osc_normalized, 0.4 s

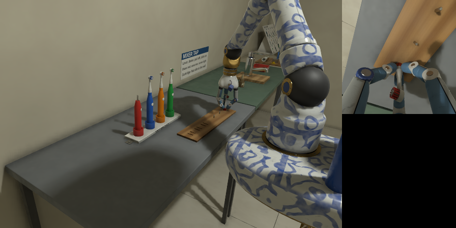R 372 -337 833, 0 0 -100, 100 -9 0, 10, tips 0 -13 147, 11 7 148, -11 6 147. Base. Camera 41 739 1274, 46 -79 -41, -86 -51 4

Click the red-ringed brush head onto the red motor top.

[0.015, 0.030, 0.141, 0.000, 0.000, 0.000, 1.00, 0.000, 0.049, -0.027, -0.059, -0.029, -0.037, 0.054, -0.036, -0.037, 0.000, 0.000, 0.000]
